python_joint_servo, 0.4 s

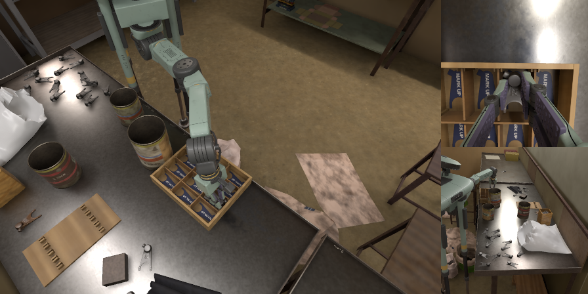R joints -18 102 96 34 86 89 -44, 968 27 51, 18 10 -98, 47 -88 0, 20. Torso joints 609. Base. Camera 1289 -87 840, -53 20 -82, 37 93 -1
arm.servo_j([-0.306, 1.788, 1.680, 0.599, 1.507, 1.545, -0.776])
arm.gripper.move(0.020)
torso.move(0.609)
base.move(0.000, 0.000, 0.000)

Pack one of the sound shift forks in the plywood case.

arm.servo_j([-0.317, 1.778, 1.682, 0.622, 1.510, 1.531, -0.788])
arm.gripper.move(0.015)
